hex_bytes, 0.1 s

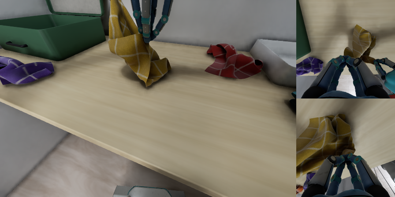R 0 62 276, -7 99 9, -22 7 -97, 0, tips 0 -5 122, 5 0 123, 0 7 127, -7 0 127. L -116 -35 392, 5 99 10, 92 -8 38, 0, tips 0 5 125, 4 0 124, 0 -4 121, -9 0 124. Base. Head 4 44. Camera 998, 0 70 72, 100 0 0

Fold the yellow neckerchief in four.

8447DE79C81D7F3773FFF8008008008008008008008008008008008007E67E97BD7E5839736FFF800800800800800800800800800800800800800800800800800
